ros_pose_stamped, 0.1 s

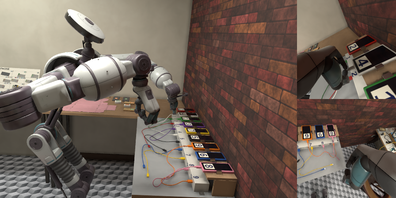R 454 -428 337, -27 40 -88, 66 -59 -47, 0, tips 24 43 132, 27 71 134, 8 54 92. L 715 307 107, 12 -1 -99, 2 -100 1, 0, tips 22 -46 133, 27 -69 137, 9 -56 79. Base. Camera 435 -1366 707, 4 96 -28, 100 -2 6
right_pose: {position: {x: 0.4542, y: -0.4282, z: 0.3368}, orientation: {x: -0.890, y: -0.383, z: 0.047, w: 0.242}}
right_gripper: {position: 0.0000}
right_thumb: {thumb_x: 0.0243, thumb_y: 0.0431, thumb_z: 0.1316}
right_index: {index_x: 0.0273, index_y: 0.0715, index_z: 0.1338}
right_middle: {middle_x: 0.0084, middle_y: 0.0542, middle_z: 0.0921}
left_pose: {position: {x: 0.7153, y: 0.3067, z: 0.1065}, orientation: {x: 0.998, y: 0.011, z: 0.059, w: 0.006}}
left_gripper: {position: 0.0000}
left_thumb: {thumb_x: 0.0217, thumb_y: -0.0463, thumb_z: 0.1331}
left_index: {index_x: 0.0271, index_y: -0.0693, index_z: 0.1370}
left_middle: {middle_x: 0.0086, middle_y: -0.0559, middle_z: 0.0786}
base: {forward: 0.0000, left: 0.0000, turn_left: 0.000}

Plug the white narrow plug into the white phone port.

right_pose: {position: {x: 0.4565, y: -0.4072, z: 0.3112}, orientation: {x: -0.939, y: -0.269, z: 0.069, w: 0.205}}
right_gripper: {position: 0.0014}
right_thumb: {thumb_x: 0.0243, thumb_y: 0.0411, thumb_z: 0.1336}
right_index: {index_x: 0.0263, index_y: 0.0755, index_z: 0.1358}
right_middle: {middle_x: 0.0083, middle_y: 0.0537, middle_z: 0.0927}
left_pose: {position: {x: 0.7074, y: 0.3084, z: 0.1165}, orientation: {x: 0.998, y: 0.011, z: 0.058, w: 0.006}}
left_gripper: {position: 0.0069}
left_thumb: {thumb_x: 0.0237, thumb_y: -0.0373, thumb_z: 0.1331}
left_index: {index_x: 0.0261, index_y: -0.0794, index_z: 0.1360}
left_middle: {middle_x: 0.0086, middle_y: -0.0539, middle_z: 0.0865}
base: {forward: -0.0001, left: 0.0000, turn_left: 0.000}
